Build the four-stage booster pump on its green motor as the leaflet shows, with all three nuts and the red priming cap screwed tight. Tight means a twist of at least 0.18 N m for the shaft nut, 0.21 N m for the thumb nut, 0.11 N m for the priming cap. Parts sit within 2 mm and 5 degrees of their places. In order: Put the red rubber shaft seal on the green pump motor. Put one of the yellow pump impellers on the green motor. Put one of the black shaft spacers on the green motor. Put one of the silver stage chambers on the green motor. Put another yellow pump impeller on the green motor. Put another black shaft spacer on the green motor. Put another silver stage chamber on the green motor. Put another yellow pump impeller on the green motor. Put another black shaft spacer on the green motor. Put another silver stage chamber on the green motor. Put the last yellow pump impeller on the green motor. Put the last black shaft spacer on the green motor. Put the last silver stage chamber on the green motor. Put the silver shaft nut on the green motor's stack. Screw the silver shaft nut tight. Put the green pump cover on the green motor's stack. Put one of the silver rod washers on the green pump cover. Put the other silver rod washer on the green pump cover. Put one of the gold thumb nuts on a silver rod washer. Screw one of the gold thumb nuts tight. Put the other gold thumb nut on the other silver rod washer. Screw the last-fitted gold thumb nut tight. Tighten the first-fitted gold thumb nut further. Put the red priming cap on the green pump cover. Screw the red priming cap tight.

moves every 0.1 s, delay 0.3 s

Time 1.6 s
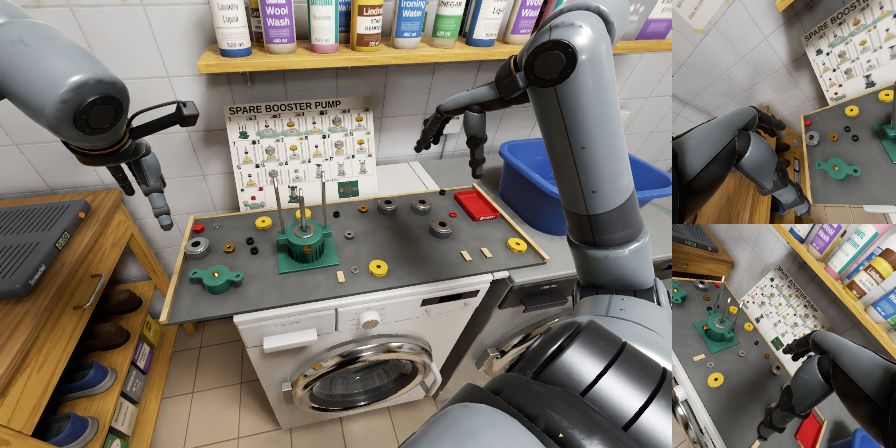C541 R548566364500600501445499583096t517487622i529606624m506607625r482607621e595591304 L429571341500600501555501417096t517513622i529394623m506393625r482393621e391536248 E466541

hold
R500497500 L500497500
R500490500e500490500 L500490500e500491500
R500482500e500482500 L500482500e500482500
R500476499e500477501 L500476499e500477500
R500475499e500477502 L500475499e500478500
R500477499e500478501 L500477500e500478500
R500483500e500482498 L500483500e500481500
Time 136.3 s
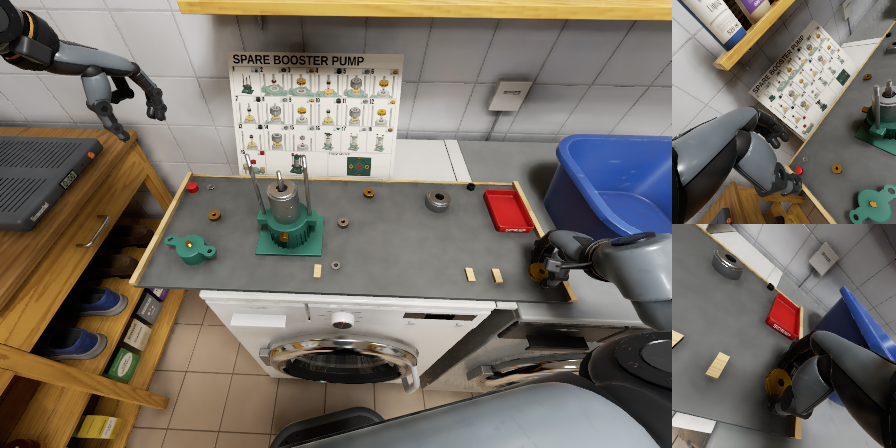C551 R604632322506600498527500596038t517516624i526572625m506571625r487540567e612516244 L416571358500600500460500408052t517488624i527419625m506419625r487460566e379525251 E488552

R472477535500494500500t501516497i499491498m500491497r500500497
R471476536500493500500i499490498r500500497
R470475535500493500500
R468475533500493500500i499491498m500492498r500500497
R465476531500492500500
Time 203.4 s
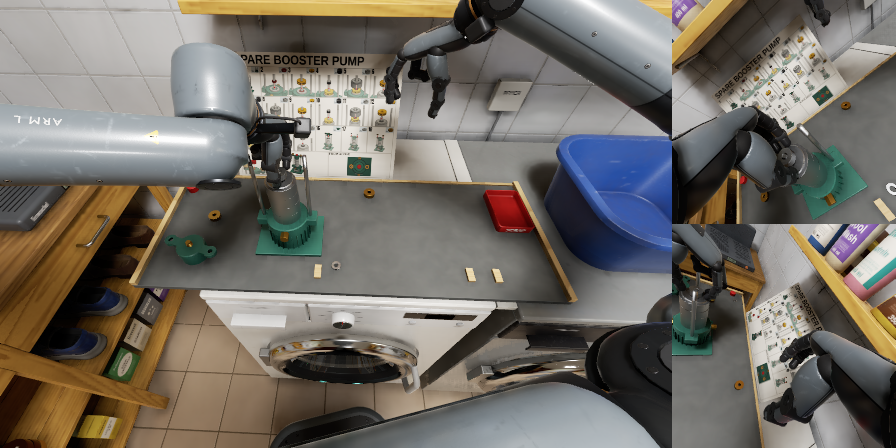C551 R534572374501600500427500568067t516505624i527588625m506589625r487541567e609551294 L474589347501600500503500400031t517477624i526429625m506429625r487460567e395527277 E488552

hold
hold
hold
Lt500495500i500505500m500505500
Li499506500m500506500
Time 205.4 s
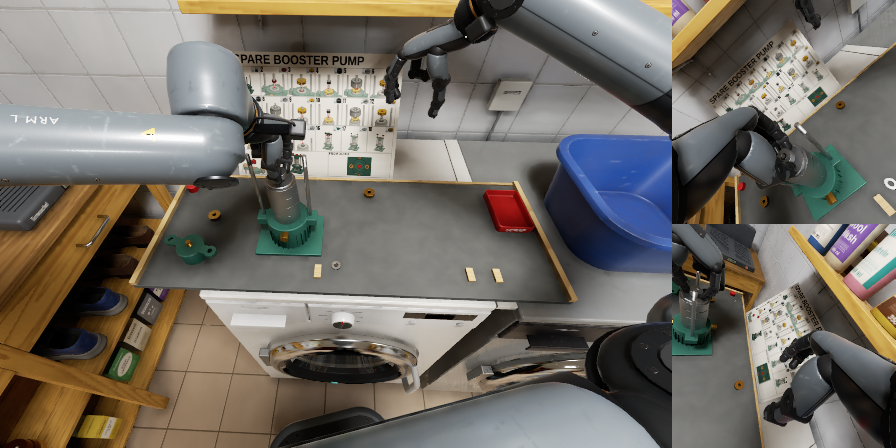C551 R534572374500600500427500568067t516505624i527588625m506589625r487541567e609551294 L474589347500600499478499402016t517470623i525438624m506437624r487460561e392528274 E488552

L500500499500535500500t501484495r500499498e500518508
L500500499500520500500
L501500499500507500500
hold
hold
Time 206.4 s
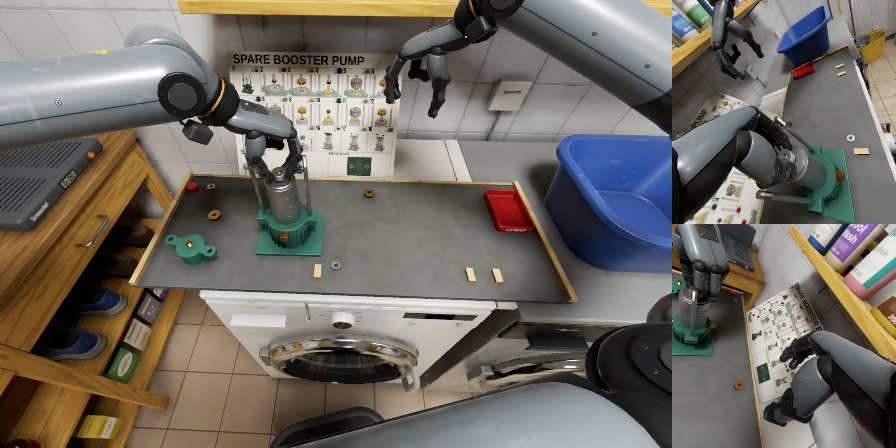C551 R534572374501600500427500568067t516505624i527588625m506589625r487541567e609551294 L474589347500600500413500451016t517471623i525438625m506438625r486458556e389534273 E488552

Lt501502500i500497500m500498500
Lt500505500i501494500m500493500r500501503
Lt500505500m500493499r500501505
Lt500502500i500495500m500495499r500502507
Li500496500m500499500r500501506
L501499500500495500500r500501505
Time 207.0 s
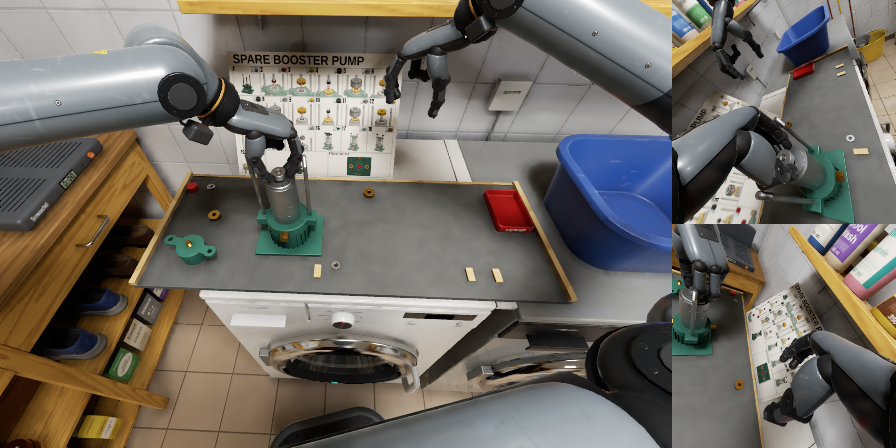C551 R534572374501600500427500568067t516505624i527588625m506589625r487541567e609551294 L474589347500600500413500451024t517475624i525434625m506433625r487458557e389534273 E488552

L500499500500479500500m500501500r500500503
L500499500500464500500
L501499499500458500500i500501500
L501499499501457500500
L500500501501456501500
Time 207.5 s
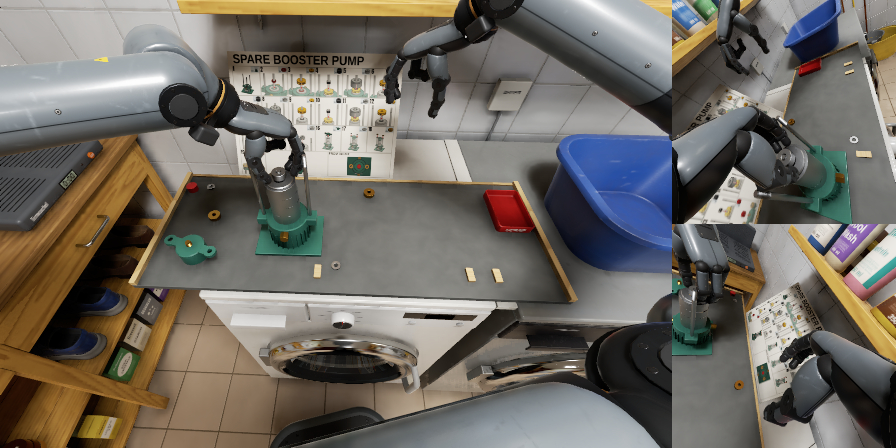C551 R534572374501600500427500568067t516505624i527588625m506589625r487541567e609551294 L473589347500600499420500439031t517477624i526428625m506429625r487460566e388532272 E488552

L500499502500455501500
L501499501500455501500e523493522
L501499501501458501500
L500499500501474501500
hold
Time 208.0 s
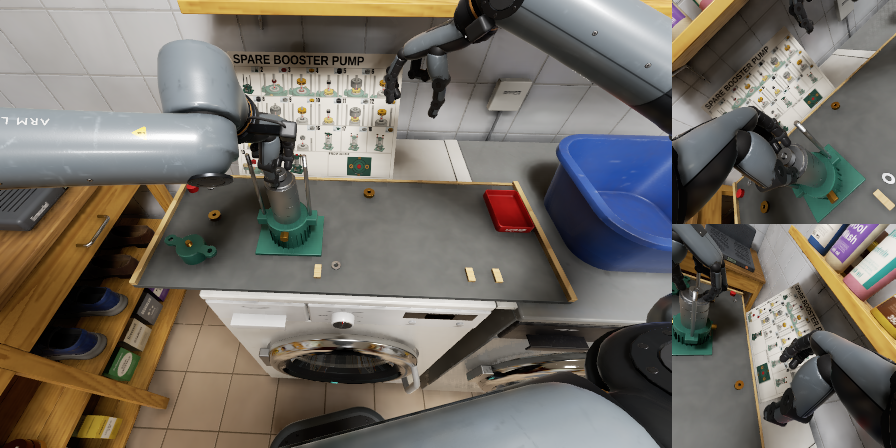C551 R534572374501600500427500568067t516505624i527588625m506589625r487541567e609551294 L473589347501600499489499401031t517477624i526429625m506429624r487460566e392530275 E488552

L499500500
hold
hold
L500500500500499500500
Lt500495500i499505500m500505500
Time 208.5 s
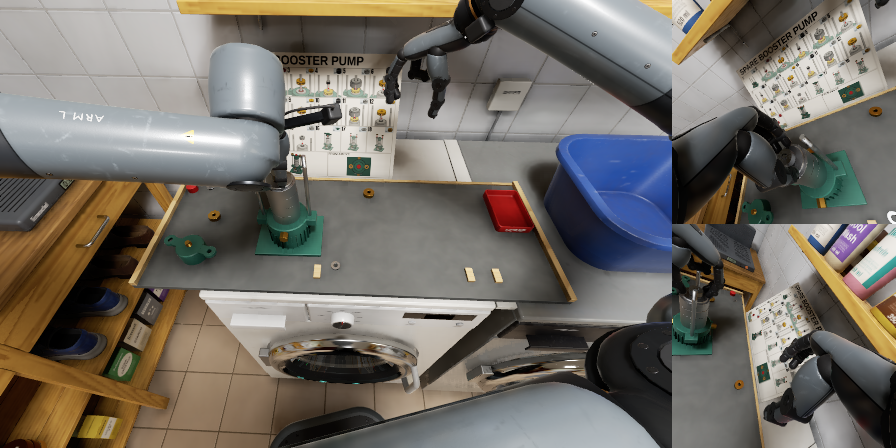C551 R534572374501600500427500568067t516505624i527588625m506589625r487541567e609551294 L474589347500600500528500404031t517477624i526429625m506429624r487460566e399528281 E488552

L500500500500500500500
Lt499495500i499506500m500505500
Lt500496500i499506500m500505500
Lt499500500i499506500m500505500
Lt500499500i500501500m500501500
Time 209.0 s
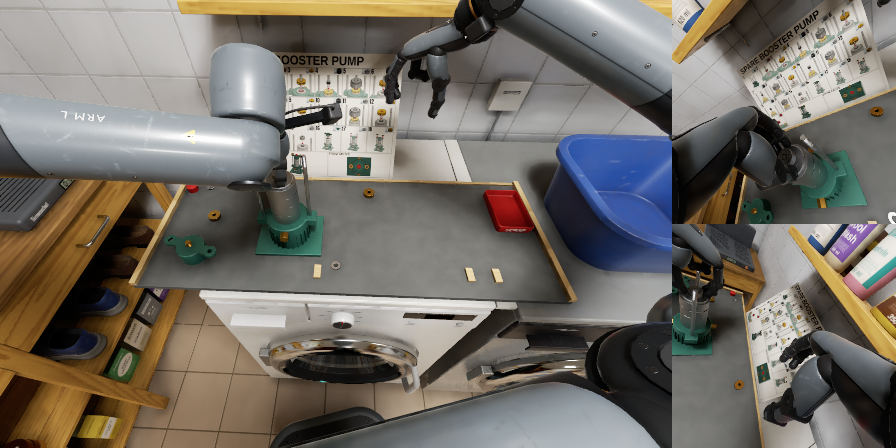C551 R534572374500600500427500568067t516505624i527588625m506589625r487541567e609551294 L473589347500600500529500404024t517474624i525433625m506433625r487460566e399528282 E488552

Lt500492498i500504499m500502499
Lt501485495i500506497m500505497r500500497
Lt502480494i499509497m500508497
Lt502482495m500508497r500500497
L500499500500504500500i499510497m500509497r500500497
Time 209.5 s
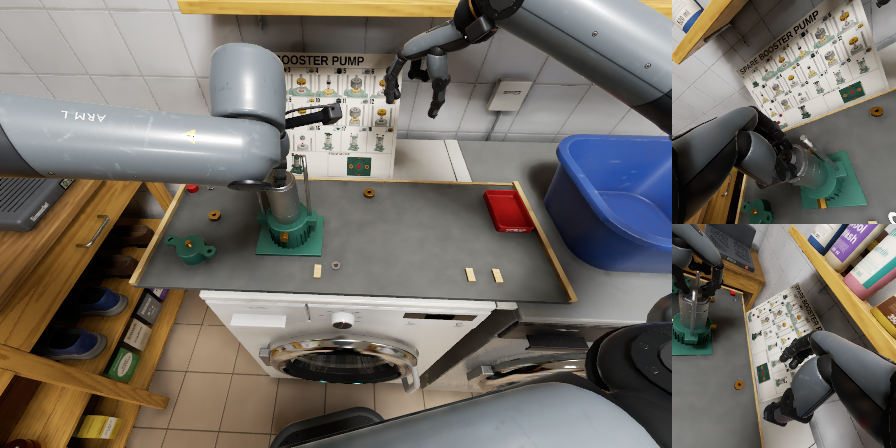C551 R534572374501600500427500568067t516505624i527588625m506589625r487541567e609551294 L474589347500600500529500404018t517471624i525437625m506436625r487460566e399528282 E488552

L500499500500511500500r500500497
L500500500500524500500r500500497e484501486
L500500499500540499500
L499500499500549499500t502482494r500499497
L499500499500548499500
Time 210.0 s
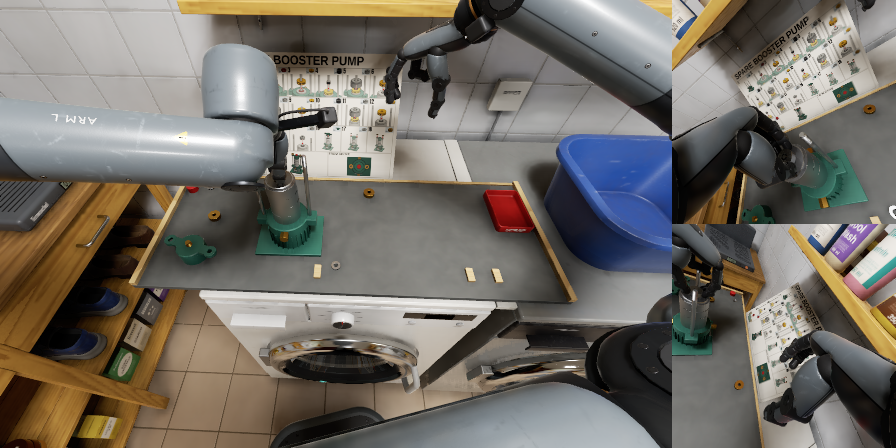C551 R534572374500600500427500568067t516505624i527588625m506589625r487541567e609551294 L474589347500600500517500401016t517470624i525438625m506437624r487460561e398529280 E488552

L499500499500545499500e491501489
L500500500500544499500r500499499
L499500500500542500500e501511506
L500500500500532500500e501519509
L500500500499516499500
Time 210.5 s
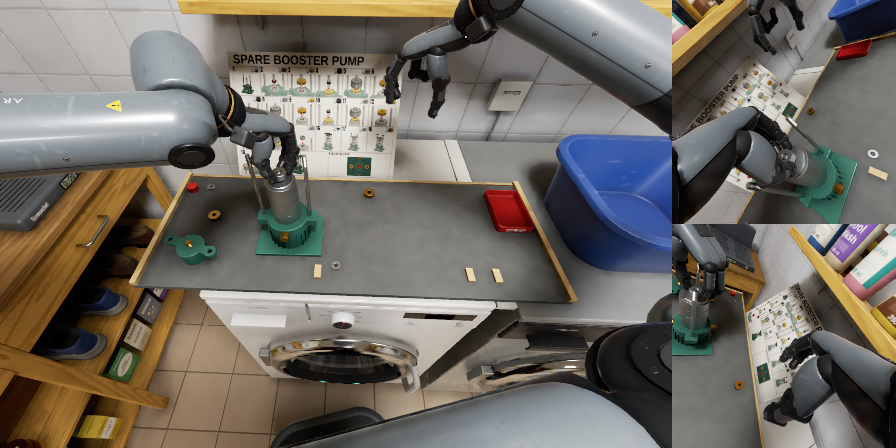C551 R534572374500600500427500568067t516505624i527588625m506589625r487541567e609551294 L473589347500600500437500422016t517470623i525437625m506437625r487459558e388531271 E488552

hold
hold
hold
Lt500491498i500505499m500504499
Lt501500500i500499500m500501500
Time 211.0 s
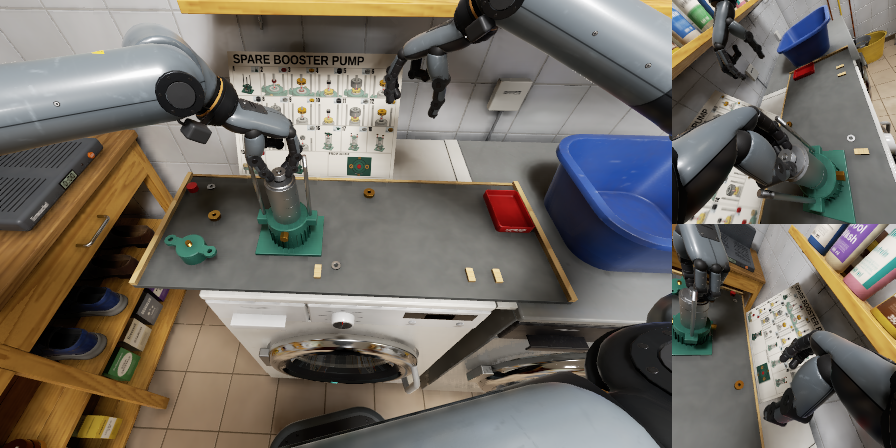C551 R534572374501600500427500568067t516505624i527588625m506589625r487541567e609551294 L473589347501600500413500451016t518470623i525437625m506437625r487458557e388536273 E488552

Lt500501500m500499500
Lt500501500i500498500m500498500
Lt500502500i500498500m500498500
Lt500502500i500497500m500497500
Lt499506500i501495500m500495500r500501503
Lt499504500r500501505
Lr500501505
Lr500501506
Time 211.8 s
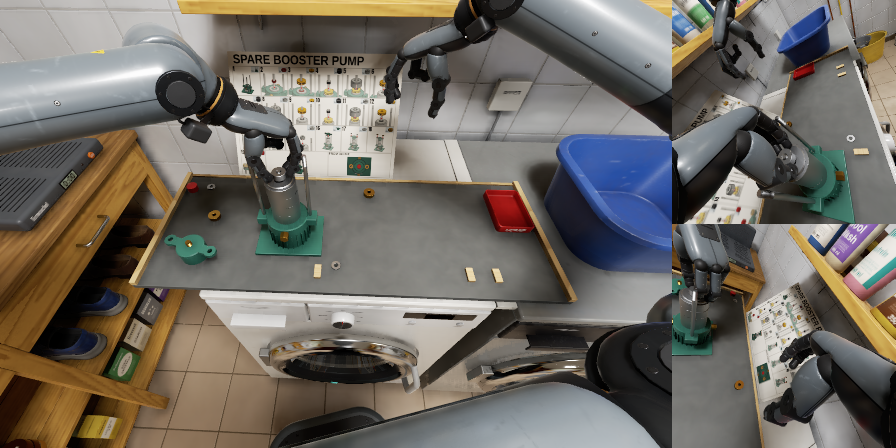C551 R534572374501600500427500568067t516505624i527588625m506589625r487541567e609551294 L473589347501600499413500451023t518474624i525434625m506433625r487458557e388536274 E488552

Li500499500
Lr500500503
L500500500500491500500r500500502
L500500500500474501500
L500500499500461501500
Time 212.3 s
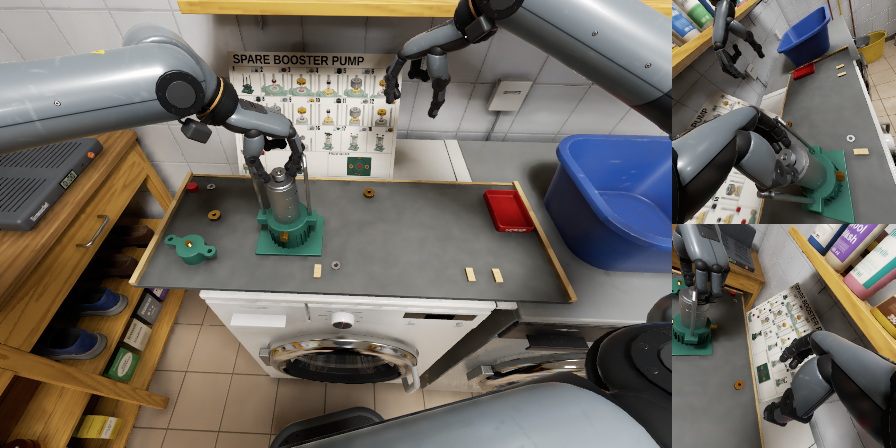C551 R534572374501600500427500568067t516505624i527588625m506589625r487541567e609551294 L473589347501600499413500451031t517477624i526430625m506430625r487460565e388536274 E488552

L501499499501457500500
L501499500501457500500
L501500501501456500500
L501500501501455501500e518495519
L501500501500455501500
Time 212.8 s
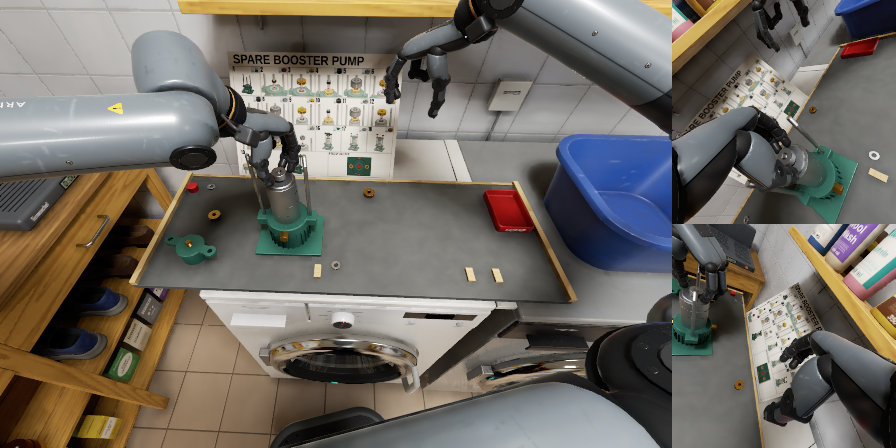C551 R534572374501600500427500568067t516505624i527588625m506589625r487541567e609551295 L473589347500600499454500411031t517477624i526429625m506430625r487460567e388532272 E488552

L501500500500462501500
L500499500501479501500
hold
L499500500
hold
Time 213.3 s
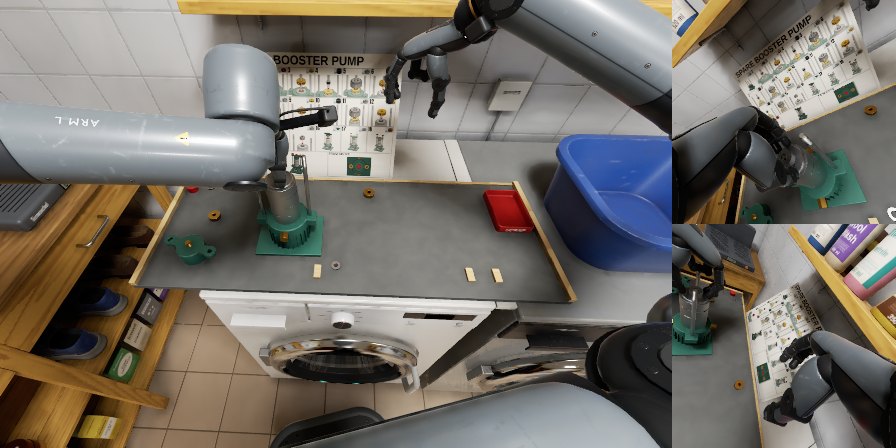C551 R534572374501600500427500568067t516505624i527588625m506589625r487541567e608551294 L474589347501600500527500404031t517477624i526429625m506430625r487460567e397530281 E488552

Lt500495500i500505500m500505500
Li499506500m500506500
Lt500495500i499506500m500506500
Lt500496500i499506500m500506500
Lt500501500i499506500m500506500
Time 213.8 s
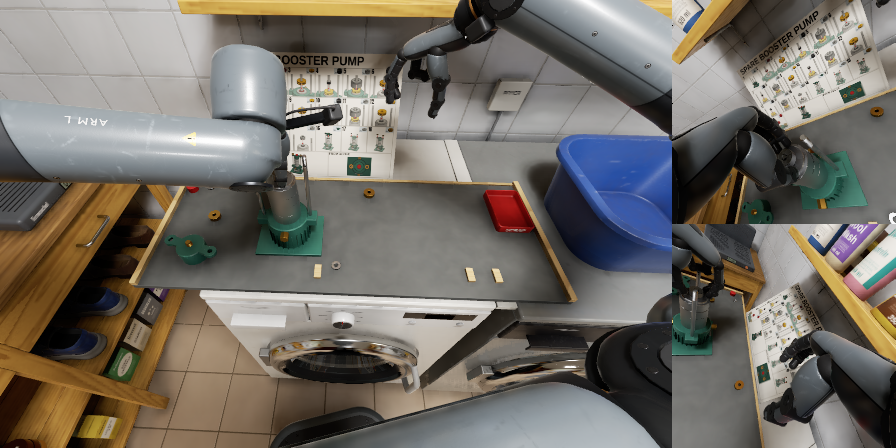C551 R534572374501600500427500568067t516505624i527588625m506589625r487541567e609551294 L474589348500600501529501404027t517475624i525432625m506432625r487460567e399530282 E488552

Lt500498499i500502499m500502499
Lt501490497i500504498m500504497r500500498
Lt501482495i500507497m500506496r500500497
L500499499500503500500t502480494i499509497m500508496
L500499499500509500500r500500497
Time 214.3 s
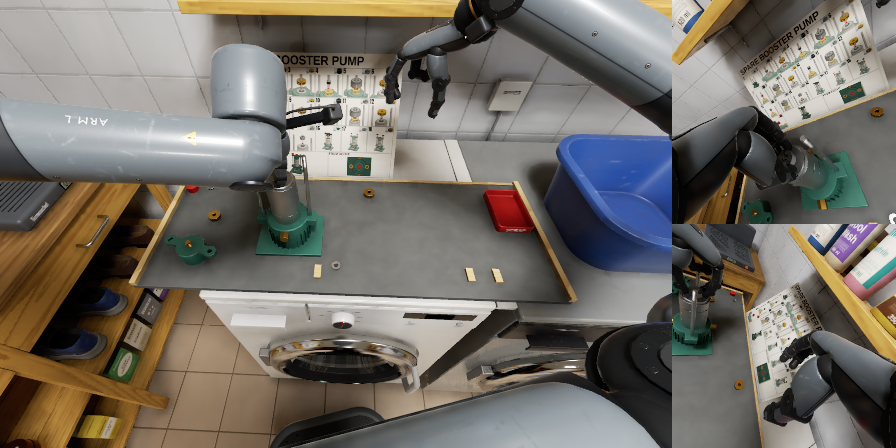C551 R534572374501600500427500568067t516505624i527588625m506589625r487541567e609551294 L474589348500600501529501404020t517474624i525437625m506438625r487460567e399530282 E488552

L500499500500520500500t501483495r500500497e487500488
L500500499499537499500r500500497
L500500499499548499500r500500497
L500500499500550499500e482502480
L499500499500548499500t502483495r500499497
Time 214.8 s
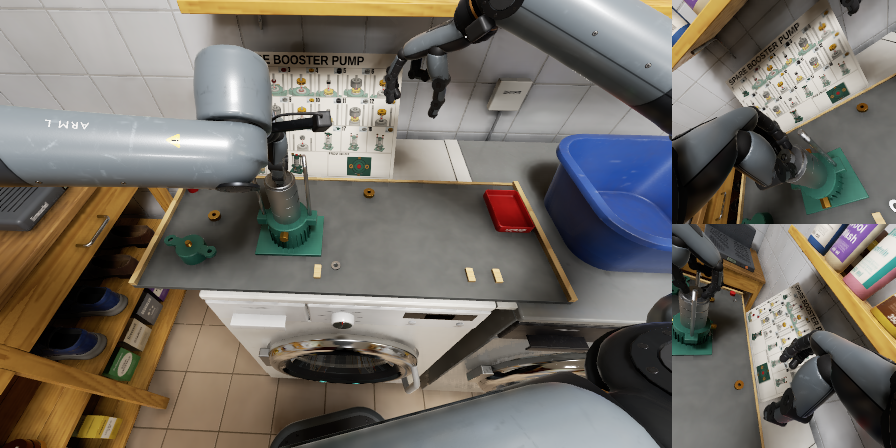C551 R534572374500600500427500568067t516505624i527588625m506589625r487541567e609551294 L474589347500600500507500400017t517471623i525437624m506438624r487460562e396530280 E488552

L500500499500545499500
L499500499500543499500
L500500499500534499500r500499499
L500500499500517500500
L500499499500505500500
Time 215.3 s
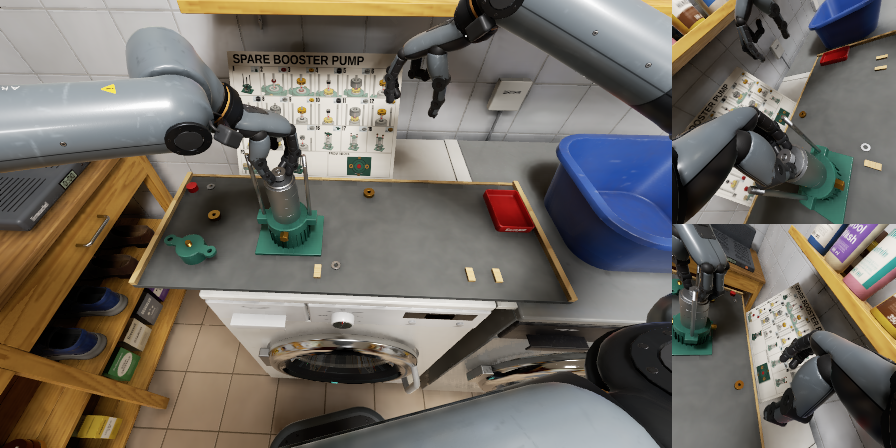C551 R534572374500600500427500568067t516505624i527588625m506589625r487541567e609551294 L473589347500600500427500432017t517471623i525437624m506438624r487459558e388532272 E488552

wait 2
Lt501490498i500505499m500505499
Lt500499500i500501500m500501500
Lt500501500i500499500m500499500
Lt500501500i500499500m500499500
Lt500502500i500498500m500498500
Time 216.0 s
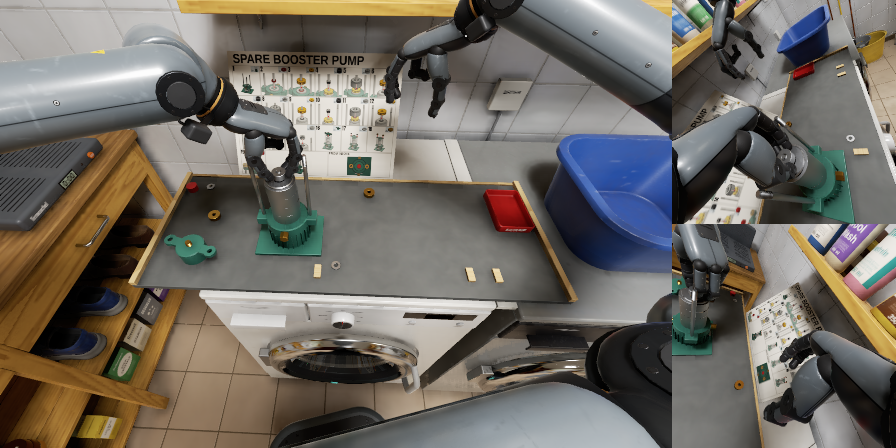C551 R534572374501600500427500568067t516505624i527588625m506589625r487541567e609551294 L473589347500600500413500451018t517472623i525437625m506437625r487458557e389535273 E488552

Lt500502500i500497500m500497500
Lt500505500i501495500m500494500r500501503
L500500500t500503500r500501505
Li500496500r500501505
Li500497500r500501506
L501500500500492500500
L500500500500476500500i500498500r500500503
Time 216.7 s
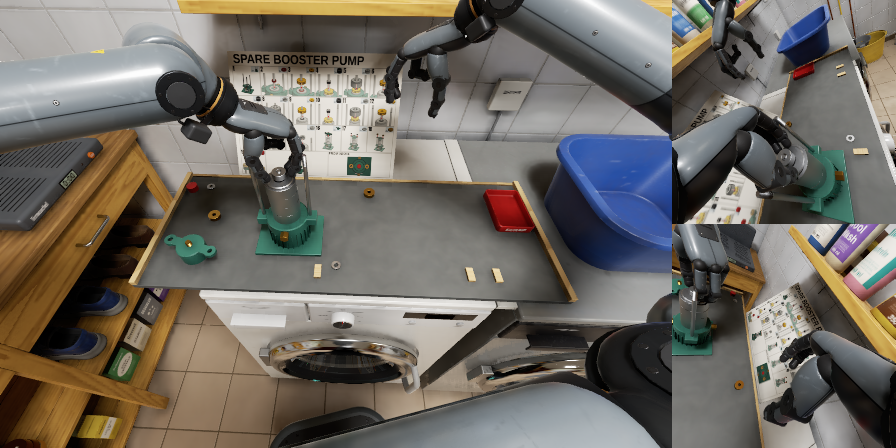C551 R534572374501600500427500568067t516505624i527588625m506589625r487541567e609551294 L473589347500600500413500451030t516477623i526431625m506430625r487459561e389535273 E488552

L500499500500463501500i500500499r500500502
L500500499500458500500i500501500
L500500500501456500500
L500500501501456501500
L501500501500455501500
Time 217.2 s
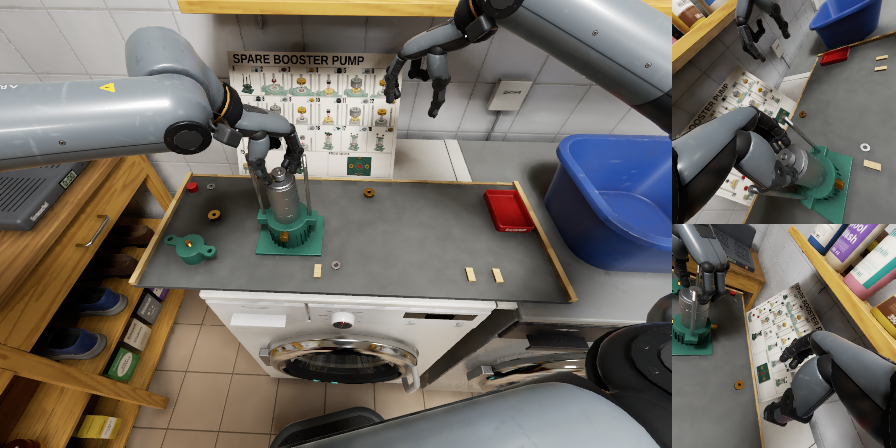C551 R534572374501600500427500568067t516505624i527588625m506589625r487541567e609551294 L473589347500600499439499421031t516477623i526429624m506429625r487460566e388532272 E488552

L501500501500455501500
L500499501501460501500
L500499500501477501500
hold
hold
